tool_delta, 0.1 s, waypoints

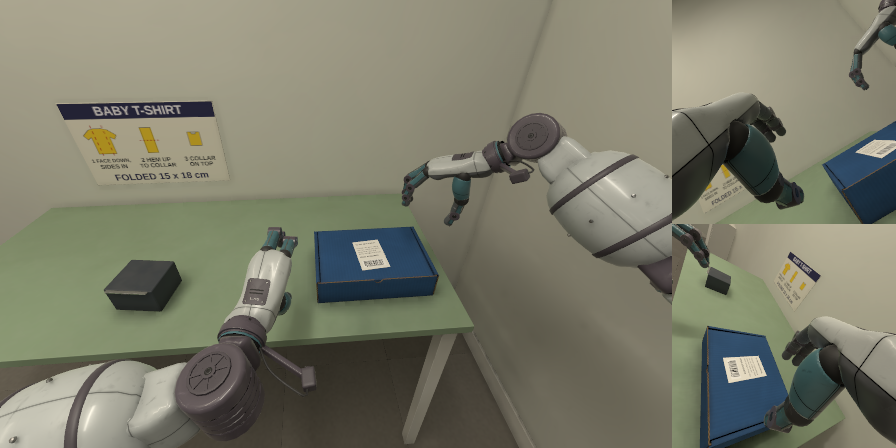R 223 370 598, -18 98 12, -83 -22 51, 87, tips 21 4 153, 30 112 155, 6 112 155. L -96 401 416, 5 60 80, -4 80 -59, 87, tips 21 -4 153, 30 -112 155, 5 -111 154. Base. Head -5 35. Camera 1382, 0 57 82, 100 0 0

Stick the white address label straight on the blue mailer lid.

R512494487495499508501t500500500i500500500m500500500 L475502481502502501501t500500500i500501500m500500500 B500500500 E498501
